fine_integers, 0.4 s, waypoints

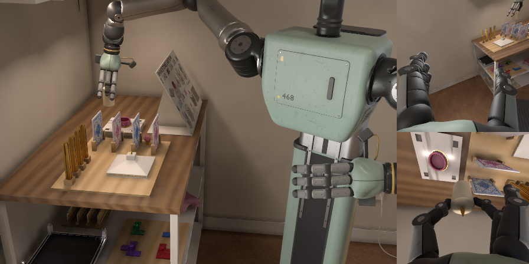R 151 -803 1024, 12 -9 -99, 72 70 2, 37, tips 0 -29 144, 23 82 144, 0 26 146, -23 88 141. L 442 142 1118, 34 -92 -17, -90 -27 -35, 126, tips 0 76 145, 23 -74 147, 0 -74 147, -23 -74 147. Base. Camera 1161 422 1536, -73 -56 -40, -62 79 2
15135,-80306,102438,11650,27554,-594,3683,0,-2896,14417,2303,8173,14371,0,2558,14585,-2303,8788,14080,44247,14219,111796,14548,-14683,15781,12610,0,7575,14485,2303,-7409,14653,0,-7409,14653,-2303,-7409,14653,0,0,0

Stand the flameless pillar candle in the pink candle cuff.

7553,-81886,96699,16171,25226,-967,2308,0,-748,13716,2303,7980,14472,0,-595,13285,-2303,8920,14024,44121,14232,111838,14531,-14680,15805,12610,0,7576,14485,2303,-7410,14652,0,-7410,14652,-2303,-7410,14652,33,73,4
